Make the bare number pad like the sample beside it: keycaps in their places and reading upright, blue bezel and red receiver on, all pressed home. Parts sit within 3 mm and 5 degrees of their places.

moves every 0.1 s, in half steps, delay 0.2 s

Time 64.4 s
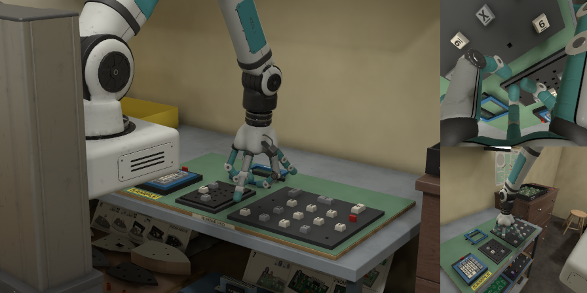C518 R522651642494600504422493562020t500482633i611464630m511515633r490515633l388464630e488504597

R606500445496500494500
R600500449
R586500456497500497500
R561500467497500497500
R537500479
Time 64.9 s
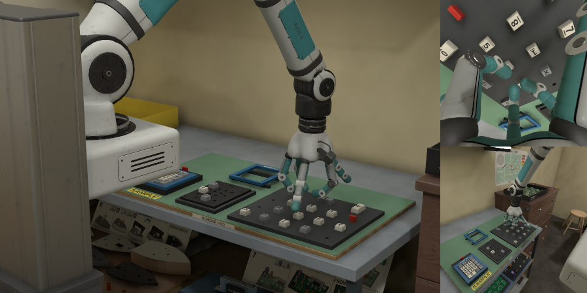C518 R551651627498600501421498562020t500482633i611464630m511515633r490515633l388464630e501509589

R517498490499500497500
hold
R498498499
hold
hold
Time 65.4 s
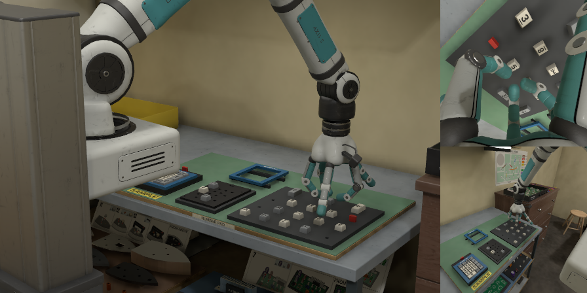C518 R561652623499600500421500562020t500482633i611464630m511515633r490515633l388464630e505512587

hold
hold
R498498499
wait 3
R499508497
R499520497
R500526500
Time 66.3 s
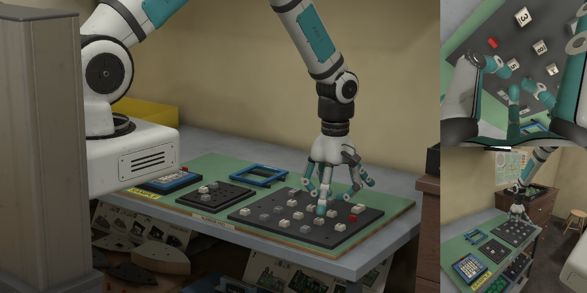C518 R561652623500600500421500562020t500482633i611464630m511515633r490515633l388464630e505512587

R498526499
R499522497
R499518497
R501510498
R500506500
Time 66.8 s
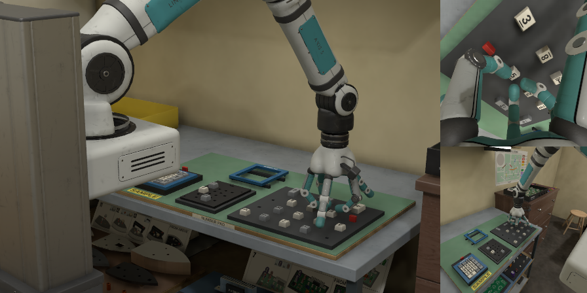C518 R561659623500600500421500562020t500482633i611464630m511515633r490515633l388464630e508516588

hold
hold
R499498497t500502499i501500499m499498499r501498499l499500499
Rt500506499m497495499r503495499
Rt500505500
Rt500505500m497496500r503496500
